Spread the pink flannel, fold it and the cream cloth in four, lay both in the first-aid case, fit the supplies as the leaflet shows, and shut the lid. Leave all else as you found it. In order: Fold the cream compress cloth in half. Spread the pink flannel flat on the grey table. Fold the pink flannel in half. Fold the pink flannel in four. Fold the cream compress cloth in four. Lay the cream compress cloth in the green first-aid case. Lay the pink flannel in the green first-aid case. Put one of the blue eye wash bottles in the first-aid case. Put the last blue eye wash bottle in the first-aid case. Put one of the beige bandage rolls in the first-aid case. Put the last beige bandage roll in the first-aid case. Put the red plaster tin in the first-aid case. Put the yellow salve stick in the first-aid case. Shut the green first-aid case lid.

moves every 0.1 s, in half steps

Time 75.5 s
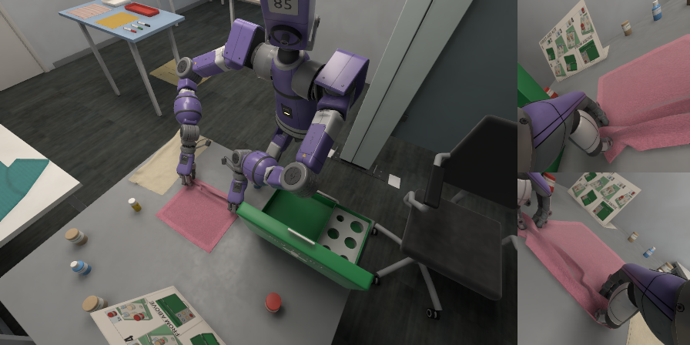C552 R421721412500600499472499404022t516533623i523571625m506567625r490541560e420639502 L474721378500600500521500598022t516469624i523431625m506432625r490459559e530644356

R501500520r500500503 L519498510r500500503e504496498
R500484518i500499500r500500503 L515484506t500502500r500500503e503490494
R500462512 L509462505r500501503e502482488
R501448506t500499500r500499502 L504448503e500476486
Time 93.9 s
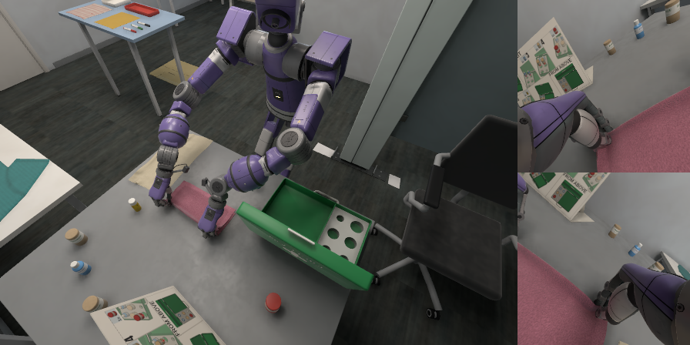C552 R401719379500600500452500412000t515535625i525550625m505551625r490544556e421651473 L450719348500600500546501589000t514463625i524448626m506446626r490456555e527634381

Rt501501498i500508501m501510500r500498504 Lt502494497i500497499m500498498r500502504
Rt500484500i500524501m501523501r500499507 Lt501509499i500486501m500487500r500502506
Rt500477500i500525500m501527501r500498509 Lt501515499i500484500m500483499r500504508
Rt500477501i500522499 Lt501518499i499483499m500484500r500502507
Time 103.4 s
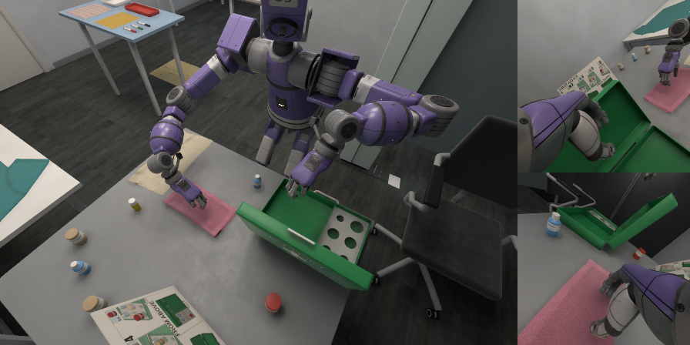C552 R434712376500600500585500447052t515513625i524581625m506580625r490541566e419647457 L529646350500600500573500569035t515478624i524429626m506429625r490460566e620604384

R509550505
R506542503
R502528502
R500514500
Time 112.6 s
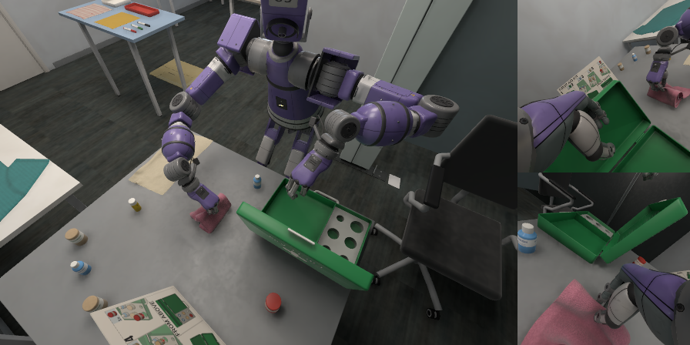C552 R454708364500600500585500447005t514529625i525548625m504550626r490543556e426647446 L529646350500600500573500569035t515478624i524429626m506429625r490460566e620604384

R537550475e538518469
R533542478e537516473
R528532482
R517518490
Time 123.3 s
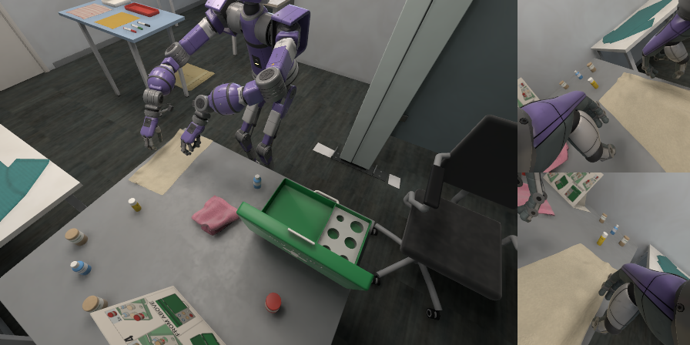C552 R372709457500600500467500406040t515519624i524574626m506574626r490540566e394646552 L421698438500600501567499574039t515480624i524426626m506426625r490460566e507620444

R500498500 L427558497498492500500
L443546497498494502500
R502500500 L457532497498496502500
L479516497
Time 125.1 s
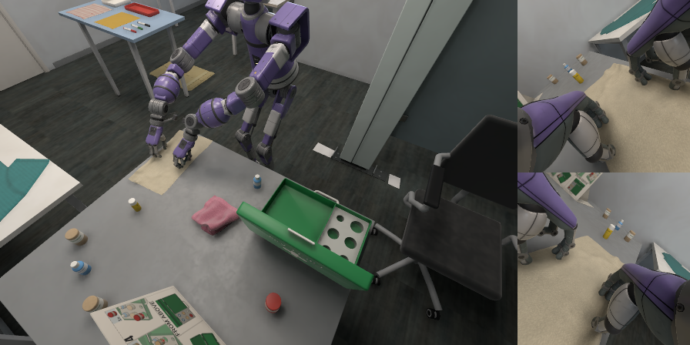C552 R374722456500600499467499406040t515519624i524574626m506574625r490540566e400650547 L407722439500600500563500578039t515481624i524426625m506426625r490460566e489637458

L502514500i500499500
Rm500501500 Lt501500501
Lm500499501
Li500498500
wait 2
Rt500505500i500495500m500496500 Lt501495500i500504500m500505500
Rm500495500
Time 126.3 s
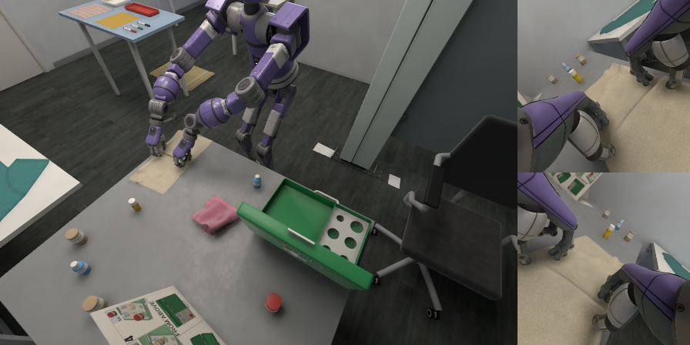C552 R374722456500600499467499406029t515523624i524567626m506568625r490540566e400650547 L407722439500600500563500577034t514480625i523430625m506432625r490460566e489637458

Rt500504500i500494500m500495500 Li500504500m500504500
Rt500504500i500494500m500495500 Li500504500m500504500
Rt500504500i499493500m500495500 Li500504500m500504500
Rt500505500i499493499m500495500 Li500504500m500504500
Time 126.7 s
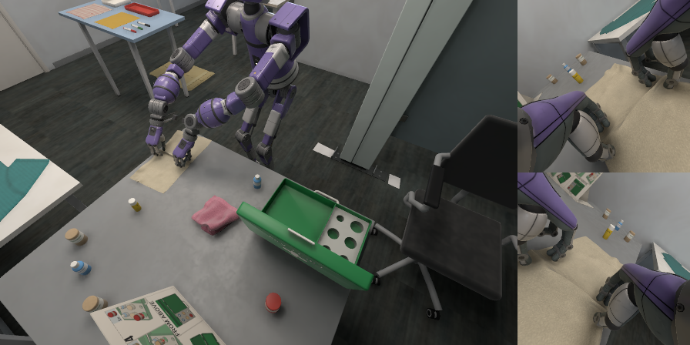C552 R374722456500600499467499406019t515527624i524561626m506561625r490540566e400650547 L407722439500600500563500577030t514481624i524435625m506436625r490460566e489637458

Rt500505500i499493499m500495500 Li500504500m500504500
Rt500505500i500493499m500495500 Li500504500m500504500
Rt500505500i500495500m500495500 Li500504500m500504500
Rt500505500i500495500m500495500 Li500504500m500505500
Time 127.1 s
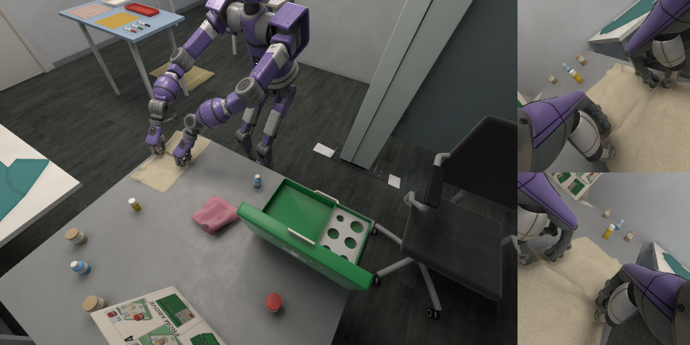C552 R374722456500600499467499406007t515532625i524553625m506555625r490540566e400650547 L407722439500600500563500577025t514481624i524440625m506441625r490460566e489637458

Rt500506500i500495500m500495500 Li500504500
Rt500506500i500495499m500494500 Li500504500m500505500
Rt499502499m500494499 Li500504500m500505500
Rt500509498i499496499m499496498 Li500505500
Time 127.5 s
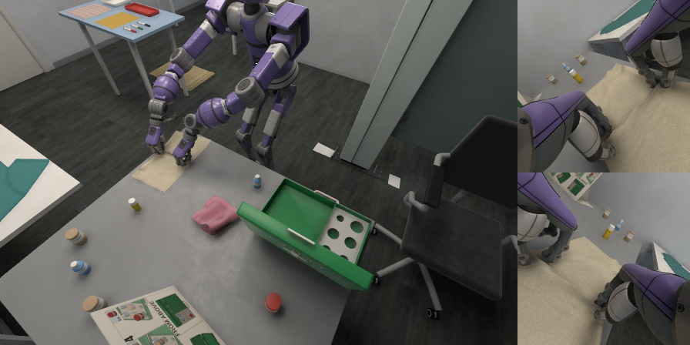C552 R374721456500600499467499406002t515533626i525549625m507551626r490540566e400650547 L407722439500600500563500577020t514481624i523445625m507446625r490460566e489637458

Rt501516495i497493497m499493496r500500498 Li500505500m500505500
Rt501523493i496490496m499491495r500500497 Li500505500m500505500
Rt502523492 Li500505499m500505500
Rr500500497 Lt501491499i500502499m499501499
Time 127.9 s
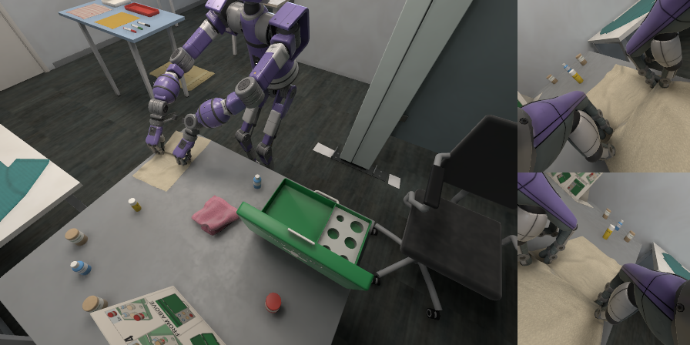C552 R374721456500600499467499406000t515534625i524550626m507550626r490540564e400650547 L407722439500600500563500577015t514480624i524450625m507451625r490460566e489637458

Rr500500497 Lt502484498i499504499m499503498r500500498
Lt502478496i498505498m499506497r500500497
Rr500501497 Lt502480496i498506498m499506497
Lt501485496i498506497m499507497r500500497
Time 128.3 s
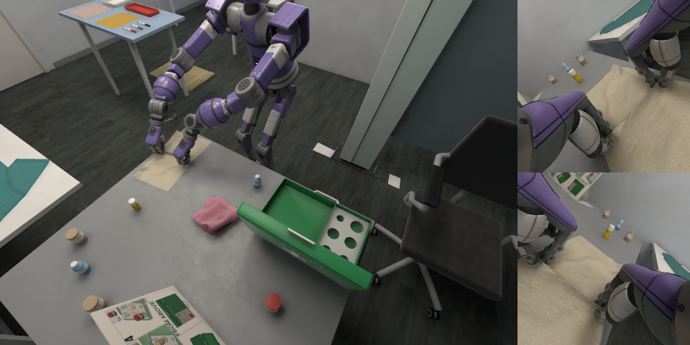C552 R374721456500600499467499406000t515534625i524549625m508550626r490541560e400650547 L407722439500600500563500577001t515470623i523454624m506454624r490460563e489637458

Rr500501497 Lt502485496i498506497r500500497
Rr500501497 Li498506497m500507497
Lt502485496r500500497
Rr500501498 Lm501507497
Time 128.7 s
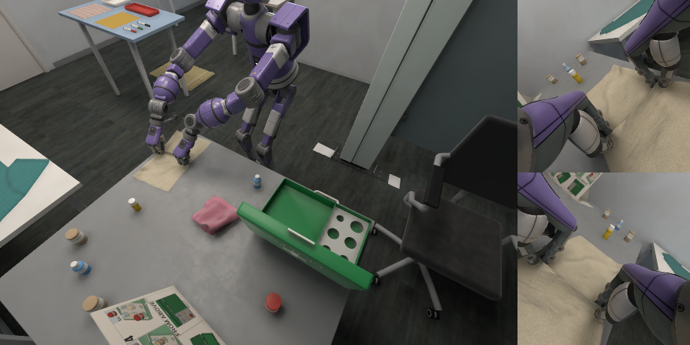C552 R374721456500600499467499406000t515534625i524549625m508550626r490542557e400650547 L407722439500600500563500577000t515469624i522455624m504455624r490459560e489637458

Rr500501499 Li498507497r500499497
hold
Lt502484495r500499498
Lr500499498
hold
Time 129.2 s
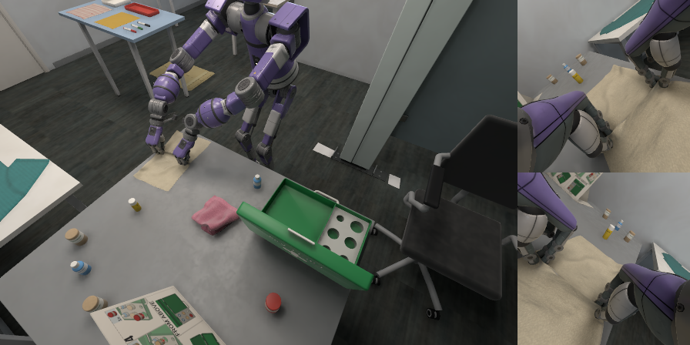C552 R374721456500600499467499406000t515534625i524549625m508550626r490543556e400650547 L407722439500600500563500577000t515470624i523455624m504455624r490458556e489637458

Lr500499499
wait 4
R498490502 L504496498
R498472502 L504476498
R498450498 L499452494
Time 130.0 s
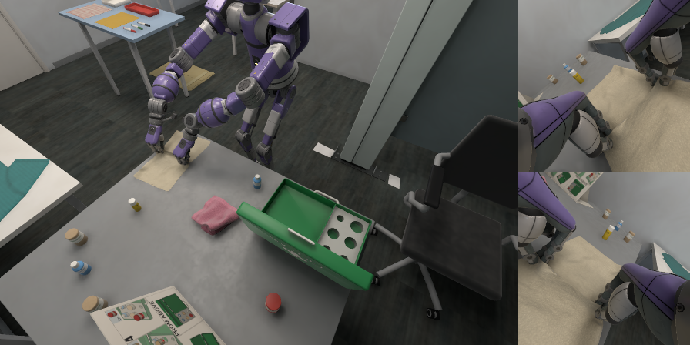C552 R374719456500600500467500406000t515535625i524549625m508550626r490543556e399649549 L407720439500600500563500577000t515469624i523455624m504455625r490457556e490636457

R497436494 L497434492e509458479
R495422489 L497420490e509448477
R492408485 L494406485e509442477
R490400483 L492400483e510440481
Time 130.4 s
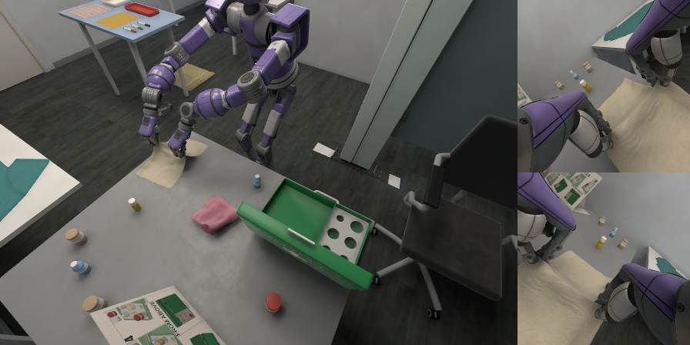C552 R373702454500600499467499406000t515535625i524549625m508550626r490543556e394643550 L406703437500600500563500578000t515469624i523455624m504455625r490457556e492625452

R492402483 L492398483e508442483
R494402483 L492398483e508444487
R492408485 L492406485e507450491
R492420487 L492420487e503458496
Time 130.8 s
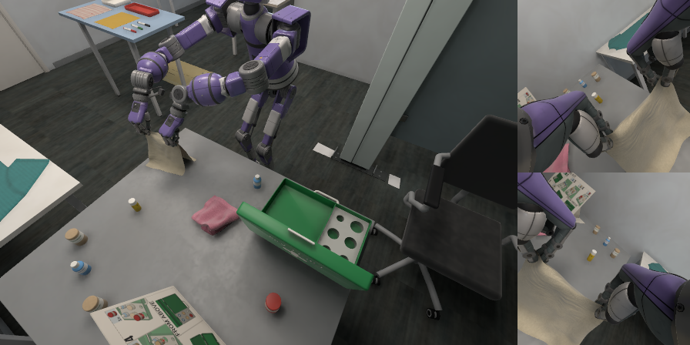C552 R371681450500600499467499406000t515535625i524549625m508550626r490543556e391634547 L405681433500600500563500578000t515469624i523455624m504455625r490457556e494613449

R495442491 L497440490e502468498
R497468494 L497466494
R500490498
hold
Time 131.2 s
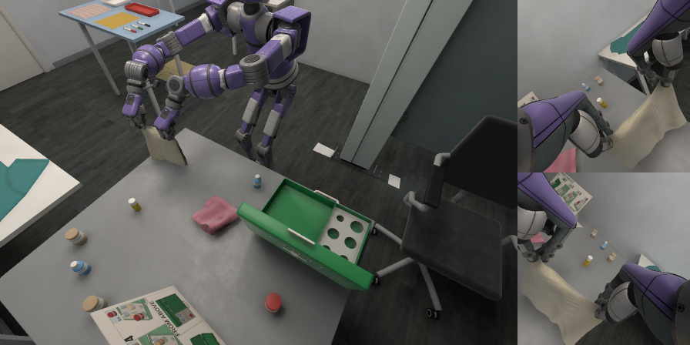C552 R371673449500600500467500406000t515535625i524549625m508550626r490543556e390630546 L404673432500600500563500577000t515469624i523455624m504455625r490457556e494609448

hold
hold
hold
hold
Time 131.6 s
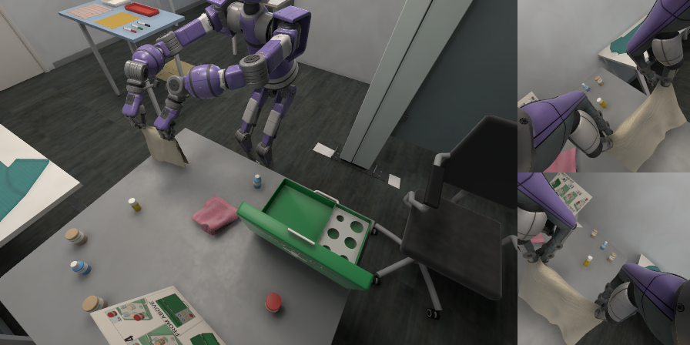C552 R370673449500600499467499406000t515535625i524549625m508550626r490543556e390630546 L404673432500600500563500578000t515469624i523455624m504455625r490457556e494609448

hold
hold
hold
hold
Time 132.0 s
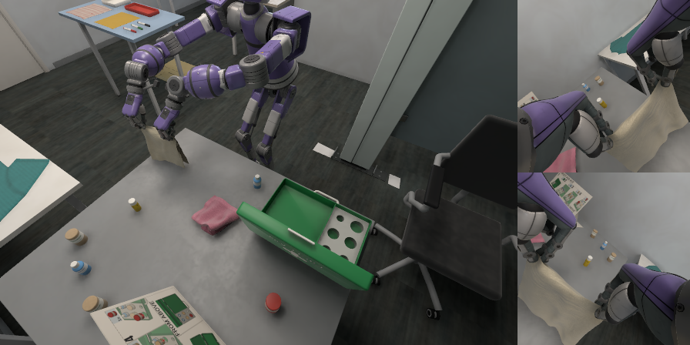C552 R370673449500600499467499406000t515535625i524549625m508550626r490543556e390630546 L404673432500600500563500577000t515469624i523455624m504455625r490457556e494609448

hold
hold
hold
R510512519 L510512519
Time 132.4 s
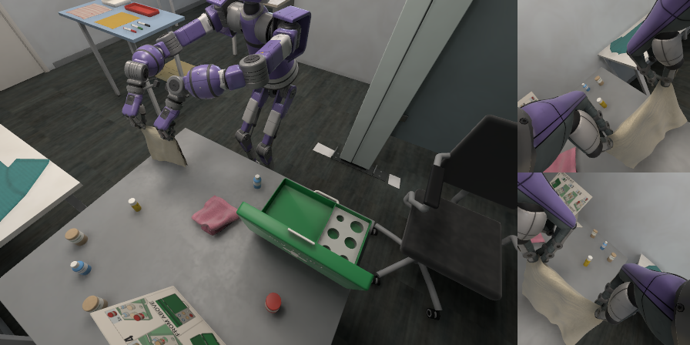C552 R370673449500600500467500406000t515535625i524549625m508550626r490543556e390630546 L404673432500600500563500577000t515469624i523455624m504455625r490457556e494609448

R519524542 L521524542
R528538561 L530536561
R535546570e481526575 L535546570
R535556570e485526572 L535556570
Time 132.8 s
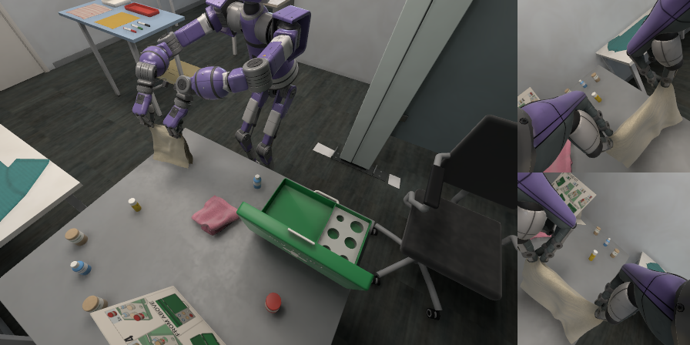C552 R376680460500600499467499406000t515535625i524549625m508550626r490543556e387635558 L410680443500600500563500578000t515469624i523455624m504455625r490457556e497612447

R535566568 L535566568e504530499
R532572562 L532572560e499536504
R530576559 L530576559e495542509
R527576555 L527576555e493546511
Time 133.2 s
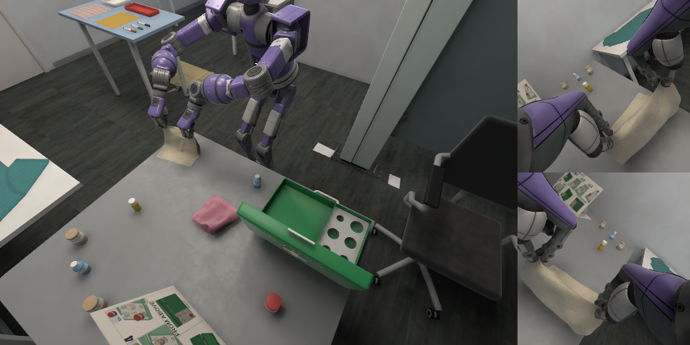C552 R383695474500600499467499406000t515535625i524549625m508550626r490543556e386642572 L417695457500600500563500578000t515469624i523455624m504455625r490457556e498620448

R527578553 L527578555e494550513
R527576553 L527576553e494552517
R525570551 L525568551e494548519
R522558546 L522558546e494542517
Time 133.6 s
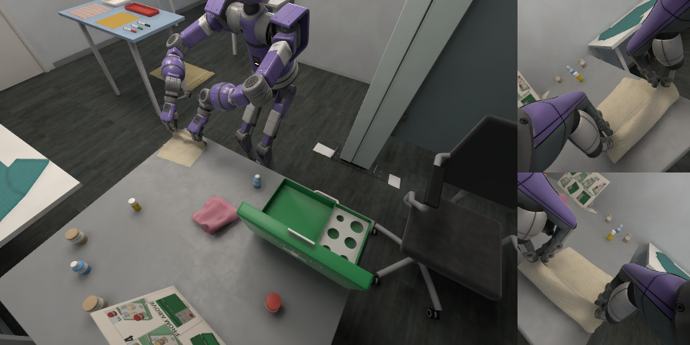C552 R389711485500600499467499406000t515535625i524549625m508550626r490543556e389648582 L422711468500600500563500578000t515469624i523455624m504455625r490457556e496630451

R519548540 L521548538e496536515
R516536532 L518538532e498528512
R514530529 L514530529e496524513
R508518515 L508518517e497514506
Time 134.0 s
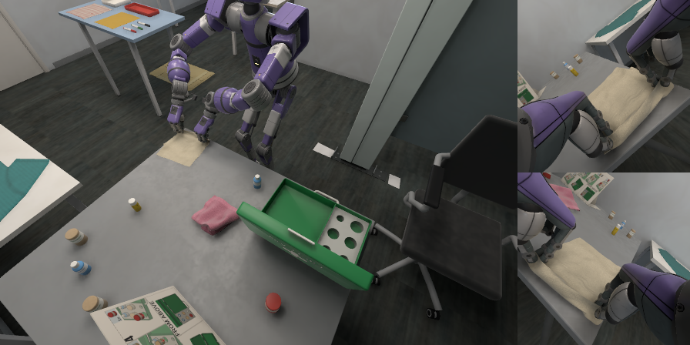C552 R393719493500600499467499406000t515535625i524549625m508550626r490543556e391651588 L426719476500600500563500577000t515469624i523455624m504455625r490457556e496637454

R503508506
hold
hold
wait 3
Rt501518494i498493497m498494496r500500501 Lt501486496i499503499m501504497r500500501
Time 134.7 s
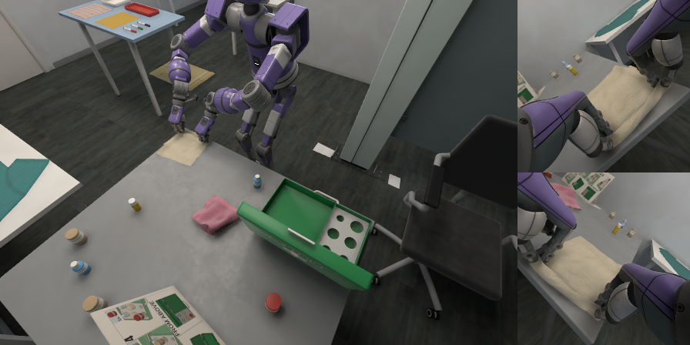C552 R393720494500600500467500406000t515534625i524549625m508550626r490543556e391651589 L427720477500600500563500577000t515470624i523455624m504455625r490457556e495637454

Rt501504498i501507501m499507499r500498504 Lt501497499i502489502m502490500r500501504
Rt500489499i502519502m499517500r500498508 Lt500509500i502475502m502472503r500501505
Rt500483499i502527500m499521500r500500507 Lt500515501i501472501m501471501r500503507
Rt500481500i500524499m499519500r500499506 Li501477499m500478500r500502507
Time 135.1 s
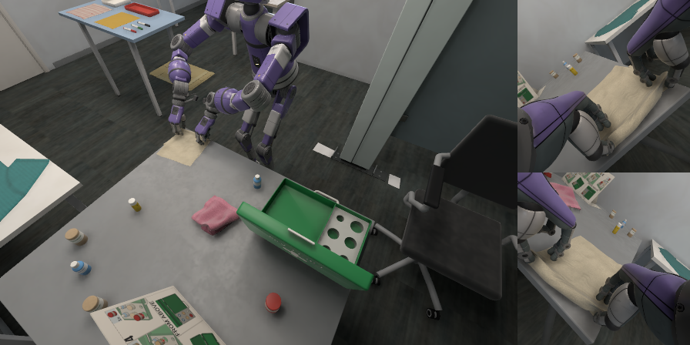C552 R393720494500600500467500406029t515524624i525567626m506568625r490542563e391651589 L427720476500600500563500578033t515478624i524431626m506429626r490460562e495637454

Rt500489500m500513500r500499504 Li499488499r500501505
Rt500496500i499505499m500506500
Ri499501500
hold
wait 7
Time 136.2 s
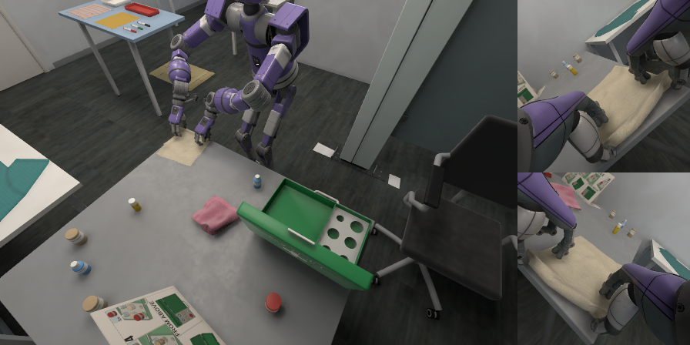C552 R393720494500600500467500406045t515517624i523577626m506576625r490540566e391651589 L427720476500600500563500578044t515483624i524424626m506424625r490460566e495637454

R500490500 L500490500
R500472500 L500470500
R500452500 L500452500
R500440500 L500442500e502466486
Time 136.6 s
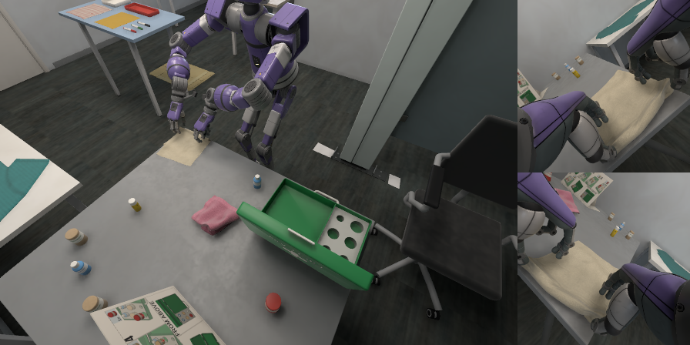C552 R393713494500600499467499406045t515517624i523577626m506576625r490540566e390649589 L427713476500600500563500578044t515483624i524424626m506424625r490460566e496635452

R502454502500492500500 L501458506e499472492
R507488505500480500500 L502496512500504500500
R509512507502476500500 L500518514
R507516505500480500500
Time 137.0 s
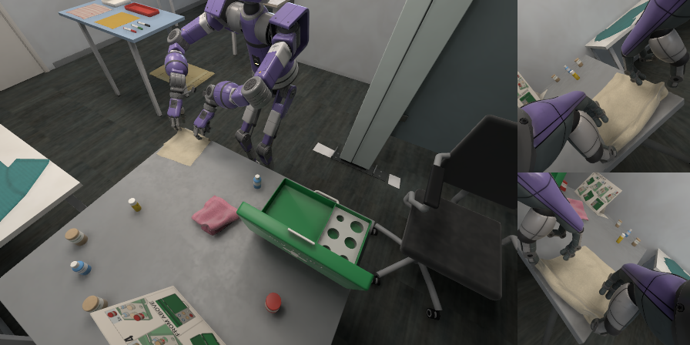C552 R394711494500600500479500402044t515517624i523577626m506576625r490540566e388645591 L427712479500600500565500576044t515483624i524424626m506424625r490460566e496633452

R502510504500488500500 L500502502
hold
hold
hold
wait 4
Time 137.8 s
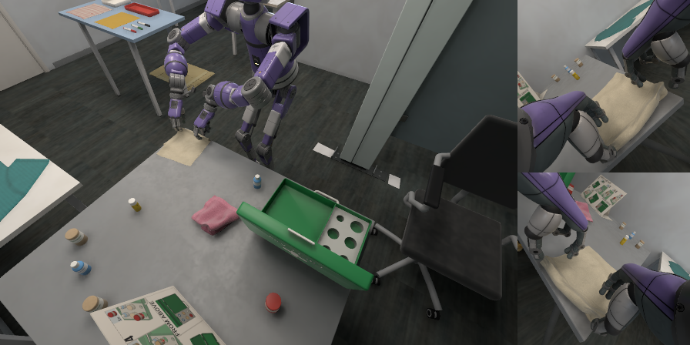C552 R395712495500600500483500402044t515517624i523577626m506576625r490540566e388645591 L427712479500600500565500576044t515483624i524424626m506424625r490460566e496633452

R501518504 L499518508
R499536508 L500536518
R497544510 L503544522
R497538508 L502538516e490522515
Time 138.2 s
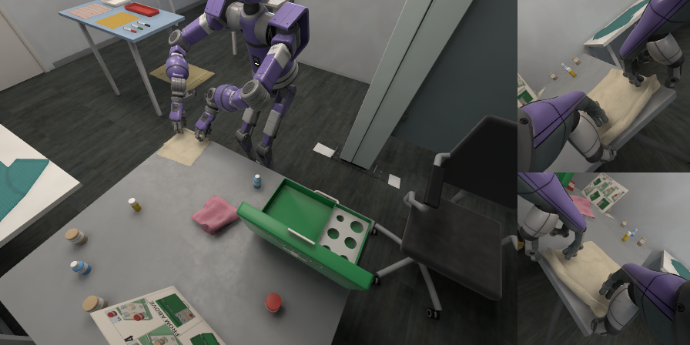C552 R394717496500600500483500402044t515517624i523577626m506576625r490540566e389647591 L427717482500600500564500576044t515483624i524424626m506424625r490460566e495637455

R499532504 L501532510
R500524502500498500500 L501524504
R500514500 L500514502
R500510502 L502510502
